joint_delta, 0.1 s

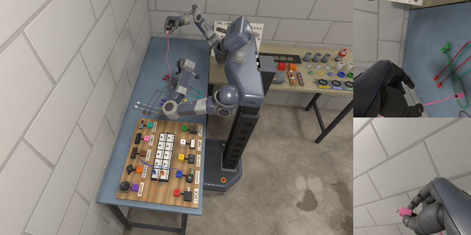R joints 74 78 -37 109 108 -56 55, 442 -200 561, 23 93 -29, 93 -12 35, 2, tips 16 35 124, 16 59 126, 7 45 62, -10 43 56, -22 42 51. L joints -7 72 -72 98 47 -65 -20, 382 -223 240, 59 -18 -79, 29 96 0, 19, tips 15 -23 124, 15 -71 125, 7 -44 74, -10 -40 66, -21 -39 60. Torso joints 649. Base. Camera 236 1001 1289, 8 -61 -79, -99 -13 0

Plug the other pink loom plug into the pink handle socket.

R500500500500500500500498t500508498i501492498m500500500r499500500l500500500 L500500500500500500500499t500500500i500500500m500500500r500500500l500500500 B500500500
